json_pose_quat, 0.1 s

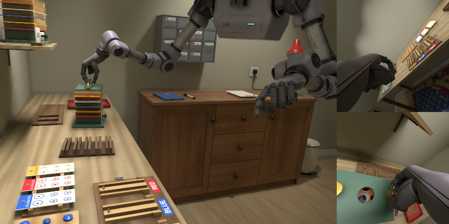R 498 -533 193, 0 1 -100, 50 -87 0, 21, tips 14 28 124, 22 64 125, 5 63 124, -12 42 57, -28 39 52. L 471 388 220, 43 30 -85, -90 25 -36, 0, tips 32 -78 94, 26 -110 121, 5 -40 64, -11 -38 59, -27 -36 54. Base. Camera 1123 659 396, -68 -69 -26, -72 69 5
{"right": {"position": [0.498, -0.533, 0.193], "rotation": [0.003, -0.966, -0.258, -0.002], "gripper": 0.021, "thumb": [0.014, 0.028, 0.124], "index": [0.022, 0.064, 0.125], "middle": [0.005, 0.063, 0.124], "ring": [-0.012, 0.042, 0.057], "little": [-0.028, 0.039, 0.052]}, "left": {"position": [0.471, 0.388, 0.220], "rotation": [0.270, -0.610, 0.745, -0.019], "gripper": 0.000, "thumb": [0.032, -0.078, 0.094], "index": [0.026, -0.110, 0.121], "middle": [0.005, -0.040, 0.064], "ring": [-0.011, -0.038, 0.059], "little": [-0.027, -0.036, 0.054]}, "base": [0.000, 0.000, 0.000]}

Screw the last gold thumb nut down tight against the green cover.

{"right": {"position": [0.501, -0.533, 0.193], "rotation": [0.000, -1.000, -0.016, 0.001], "gripper": 0.008, "thumb": [0.013, 0.028, 0.124], "index": [0.022, 0.065, 0.125], "middle": [0.005, 0.063, 0.125], "ring": [-0.011, 0.041, 0.057], "little": [-0.028, 0.038, 0.053]}, "left": {"position": [0.472, 0.388, 0.221], "rotation": [0.269, -0.610, 0.745, -0.021], "index": [0.027, -0.110, 0.121], "middle": [0.005, -0.040, 0.065]}}
